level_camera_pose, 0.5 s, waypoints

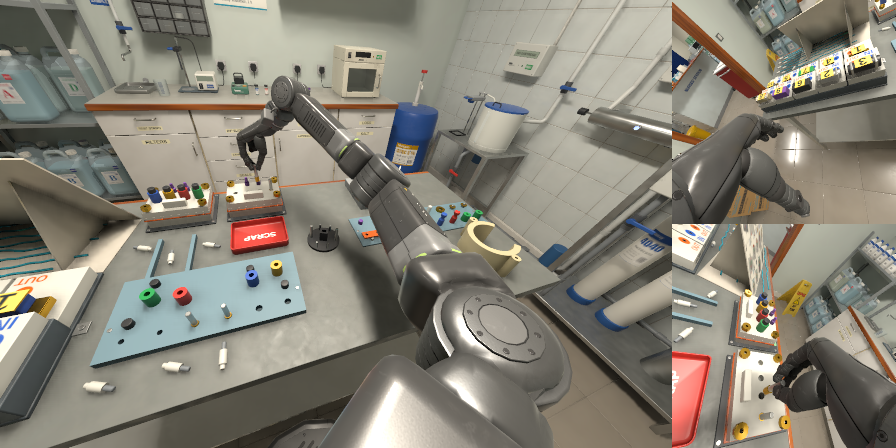R -212 320 601, -5 100 0, -98 -5 17, 1, tips 16 38 124, 23 54 125, 6 54 126, -10 42 56, -22 42 51. L -512 145 -328, 0 100 0, 74 0 -67, 96, tips 15 12 123, 21 -106 124, 4 -106 125, -13 -107 122, -28 -104 102. Base. Head -48 38. Camera 474, 5 66 75, 100 -8 0
R447580400495600500402495517001t500500500i500500500m500500500r500500500l500500500 L372536168500600500574500433096t500500500i500500500m500500500r500500500l500500500 B500500500 E500500

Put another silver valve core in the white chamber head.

R446589403495600501402495521000t498506498i500498499m500496498r500500501l501499501
